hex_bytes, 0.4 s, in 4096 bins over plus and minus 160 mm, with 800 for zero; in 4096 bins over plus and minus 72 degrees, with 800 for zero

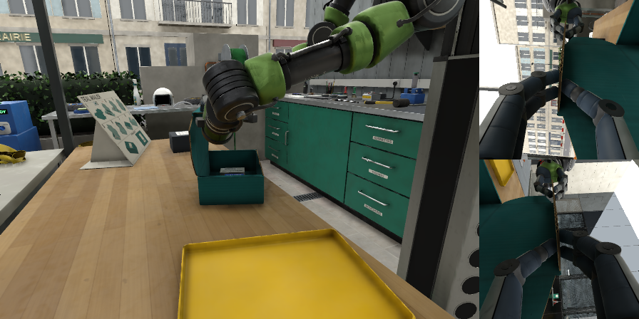R -79 79 863, -25 -7 -97, 7 -100 5, 0, tips 0 -9 144, 12 6 145, -12 5 146. L -78 79 660, -26 -6 96, -7 100 5, 0, tips 0 9 145, 12 -6 146, -12 -5 146. Base. Camera 316, -1 29 96, 100 2 0

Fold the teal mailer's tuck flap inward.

7F378E7FF8817DD646FFF8008008008008168068008008007F886B8087837DF9BFFFF800800800800800800800800800800800800
